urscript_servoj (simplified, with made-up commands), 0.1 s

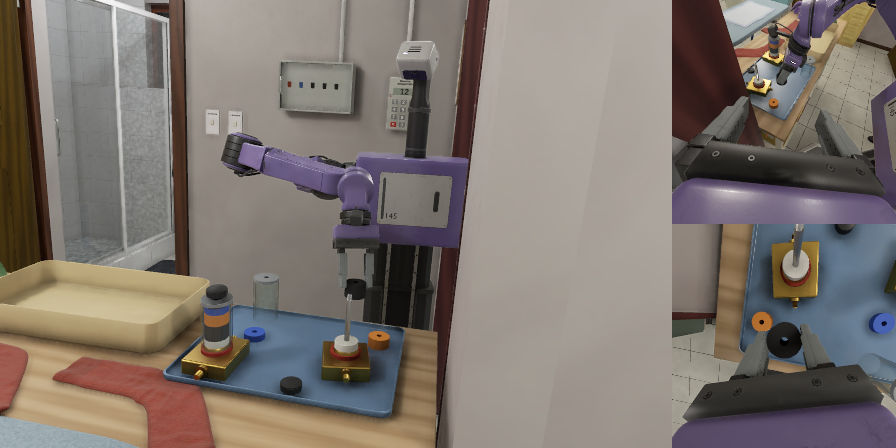R joints 117 51 68 122 -68 -83 -98, 483 -147 146, 33 7 -94, 22 -98 0, 45. L joints 163 82 43 133 -24 -57 158, 391 130 338, 26 -83 -49, -97 -24 -9, 94. Torso joints 784. Base. Camera 1495 -147 521, -97 -5 -24, -6 100 5
right: servoj([2.0426, 0.8907, 1.1948, 2.1231, -1.1941, -1.4573, -1.7127])
right: rq_move(132)
left: servoj([2.8468, 1.4361, 0.7485, 2.3148, -0.4140, -0.9862, 2.7516])
left: rq_move(0)
set_torso([0.784])
set_base([0.000, 0.000, 0.0000])

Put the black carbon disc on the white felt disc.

right: servoj([2.0472, 0.8226, 1.2619, 1.9206, -1.0807, -1.5222, -1.8138])
right: rq_move(143)
left: servoj([2.8464, 1.4367, 0.7477, 2.3159, -0.4155, -0.9852, 2.7514])
set_base([0.000, 0.000, -0.0002])
